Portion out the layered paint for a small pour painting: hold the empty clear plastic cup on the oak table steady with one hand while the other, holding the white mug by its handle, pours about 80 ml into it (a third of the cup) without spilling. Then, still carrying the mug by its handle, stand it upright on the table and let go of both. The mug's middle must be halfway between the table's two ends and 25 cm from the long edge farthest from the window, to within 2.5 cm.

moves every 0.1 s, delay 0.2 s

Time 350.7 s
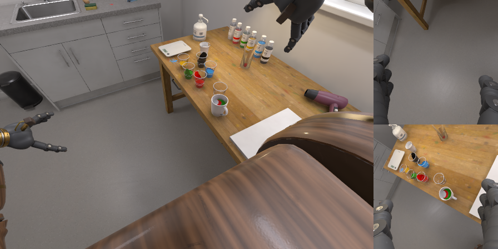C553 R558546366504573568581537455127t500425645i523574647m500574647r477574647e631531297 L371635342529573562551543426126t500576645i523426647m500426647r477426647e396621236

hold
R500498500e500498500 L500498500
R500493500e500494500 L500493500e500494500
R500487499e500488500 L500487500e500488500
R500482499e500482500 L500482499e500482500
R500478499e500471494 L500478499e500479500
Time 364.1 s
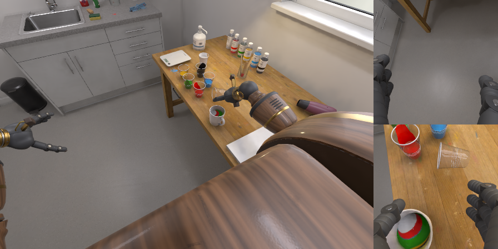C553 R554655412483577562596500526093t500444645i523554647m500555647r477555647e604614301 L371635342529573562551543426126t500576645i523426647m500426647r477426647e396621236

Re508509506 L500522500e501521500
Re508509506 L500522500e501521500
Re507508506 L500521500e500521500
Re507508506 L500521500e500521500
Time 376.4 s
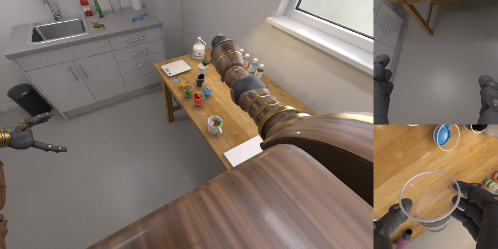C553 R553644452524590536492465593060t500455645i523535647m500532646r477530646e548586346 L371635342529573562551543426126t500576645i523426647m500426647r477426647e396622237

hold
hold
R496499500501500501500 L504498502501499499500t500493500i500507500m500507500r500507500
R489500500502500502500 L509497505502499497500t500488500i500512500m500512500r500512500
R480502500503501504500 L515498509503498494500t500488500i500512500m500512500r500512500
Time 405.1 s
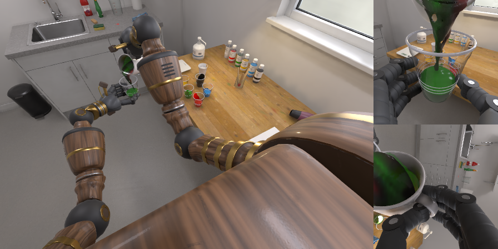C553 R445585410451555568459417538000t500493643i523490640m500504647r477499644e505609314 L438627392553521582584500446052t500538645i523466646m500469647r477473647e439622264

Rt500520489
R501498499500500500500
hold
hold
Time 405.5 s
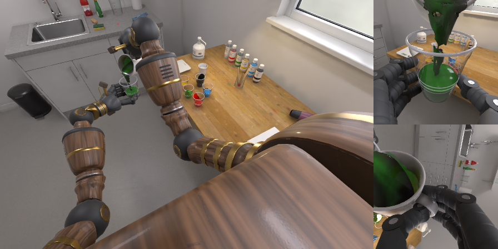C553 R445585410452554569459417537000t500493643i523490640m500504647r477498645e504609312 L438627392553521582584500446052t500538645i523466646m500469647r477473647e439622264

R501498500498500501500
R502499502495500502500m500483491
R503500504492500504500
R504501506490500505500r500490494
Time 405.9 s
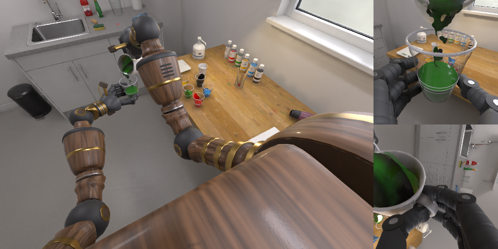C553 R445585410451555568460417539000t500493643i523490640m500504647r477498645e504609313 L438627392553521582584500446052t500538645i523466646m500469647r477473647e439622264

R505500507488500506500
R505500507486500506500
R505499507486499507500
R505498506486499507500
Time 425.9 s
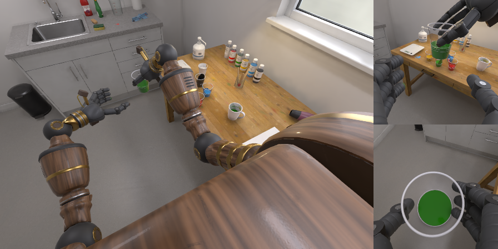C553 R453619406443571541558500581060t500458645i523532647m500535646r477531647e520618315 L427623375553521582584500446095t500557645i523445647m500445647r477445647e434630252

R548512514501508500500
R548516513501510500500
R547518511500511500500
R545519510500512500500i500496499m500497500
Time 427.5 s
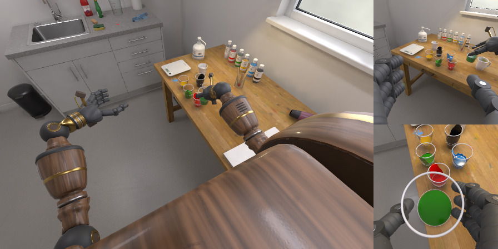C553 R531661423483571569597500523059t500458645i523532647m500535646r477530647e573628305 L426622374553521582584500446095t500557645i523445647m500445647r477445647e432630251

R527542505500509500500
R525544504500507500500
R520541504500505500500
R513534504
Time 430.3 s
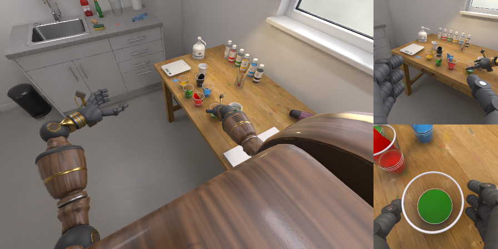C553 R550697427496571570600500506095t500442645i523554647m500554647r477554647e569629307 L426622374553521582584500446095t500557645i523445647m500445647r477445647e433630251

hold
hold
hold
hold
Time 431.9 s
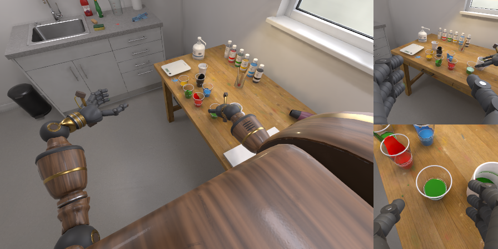C553 R551680412496571570600500506094t500443645i523555647m500555647r477554647e584630293 L426622374553521582584500446095t500557645i523445647m500445647r477445647e433630251

R501477487
R501486492
R500493496
R500498499
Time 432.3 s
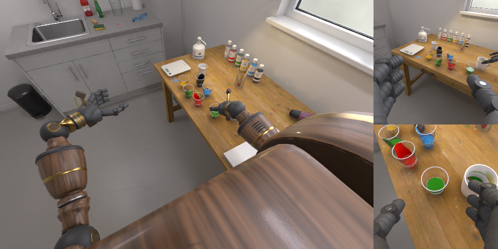C553 R551669406496571570600500506094t500443645i523555647m500555647r477554647e594627290 L426622374553521582584500446095t500557645i523445647m500445647r477445647e432630251

hold
hold
hold
hold
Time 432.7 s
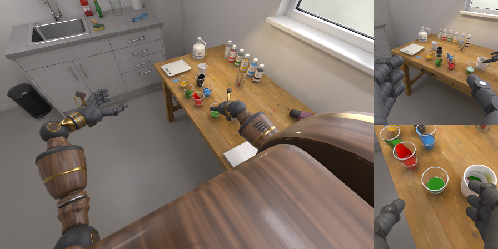C553 R551668405496571570600500506094t500443645i523555647m500555647r477554647e596626289 L426622374553521582584500446095t500557645i523445647m500445647r477445647e433630251

hold
hold
hold
hold
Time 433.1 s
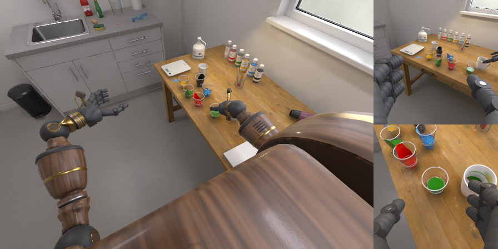C553 R551668405496571570600500506094t500443645i523555647m500555647r477554647e596626289 L426622374553521582584500446095t500557645i523445647m500445647r477445647e433630251

hold
hold
hold
hold
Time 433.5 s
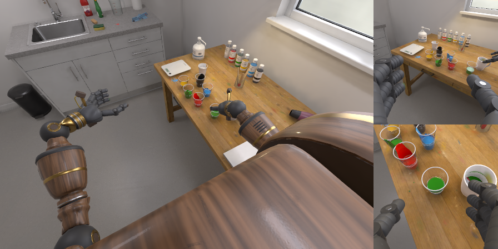C553 R551668405496571570600500506094t500443645i523555647m500555647r477554647e596626289 L426622374553521582584500446095t500557645i523445647m500445647r477445647e433630251

hold
hold
hold
hold
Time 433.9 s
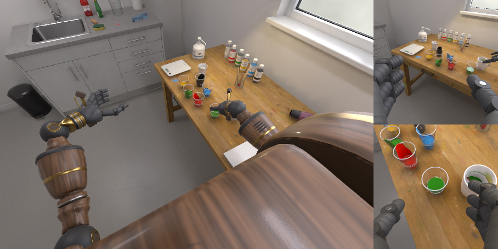C553 R551668405496571570600500506094t500443645i523555647m500555647r477554647e596626289 L426622374553521582584500446095t500557645i523445647m500445647r477445647e433630251

done
